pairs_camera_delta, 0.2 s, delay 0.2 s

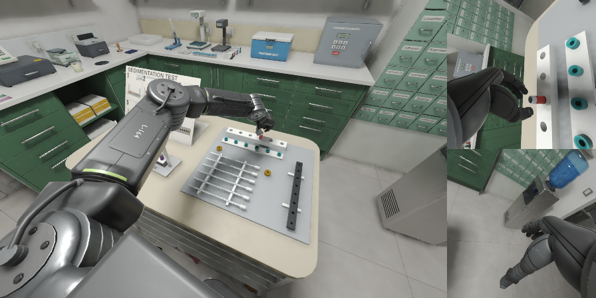R 474 150 245, 1 71 71, 85 -38 37, 81, tips 13 -10 103, 18 89 104, 3 90 105, -11 90 102, -24 88 86. L 173 -87 733, -13 38 91, -94 23 -24, 23, tips 12 -21 105, 20 -57 105, 6 -57 105, -8 -34 55, -17 -33 50. Base. Head 29 45. Camera 1396, 0 -71 -71

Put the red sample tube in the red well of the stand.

R: position x=-1 y=+0 z=+0 middle middle_x=+0 middle_y=+0 middle_z=+0 ring ring_x=+0 ring_y=+0 ring_z=+0 | L: position x=+1 y=+18 z=+20 rotation rx=+0.4 ry=+0.2 rz=+0.2 grip=+1 thumb thumb_x=+0 thumb_y=+0 thumb_z=+0 index index_x=+0 index_y=+0 index_z=+0 middle middle_x=+0 middle_y=+1 middle_z=+0 ring ring_x=+0 ring_y=+0 ring_z=+0 little little_x=+0 little_y=+0 little_z=+0 | base forward=+0 left=+0 turn_left=+0.0 | head pan=-0.1 tilt=+0.0
